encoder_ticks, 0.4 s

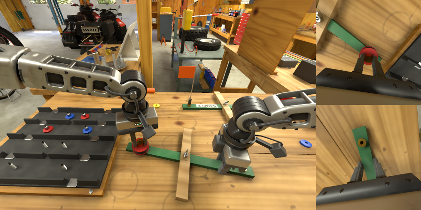R joints 111 47 -126 125 -90 66 -5, 347 -185 15, 0 0 -100, -98 20 0, 30. L joints 104 26 -110 107 -82 73 93, 399 71 48, 0 0 -100, -27 96 0, 23. Torso joints 385. Base. Camera 127 3 411, 79 3 -61, 3 -100 0
3305,2587,618,3475,1019,2797,1993,30,3230,2345,792,3265,1118,2879,3106,23,385,0,0,2048

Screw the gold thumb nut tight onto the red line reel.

3306,2587,618,3475,1020,2798,1993,25,3211,2350,816,3264,1105,2899,2486,16,384,0,0,2048
